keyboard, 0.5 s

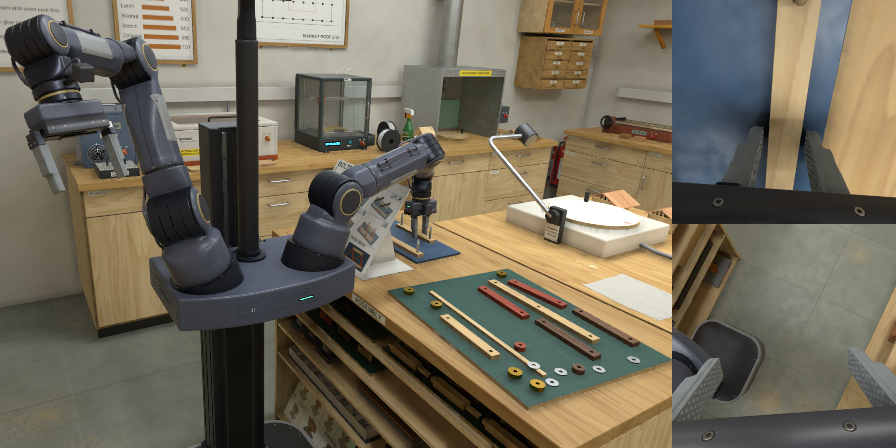R -388 234 844, 36 91 -20, -47 0 -88, 110. L 327 652 1795, 4 100 -7, 86 0 52, 36. Base. Camera 675, 1 33 94, 100 -4 0

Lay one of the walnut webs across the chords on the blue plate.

L> d8 r77 s21 e6
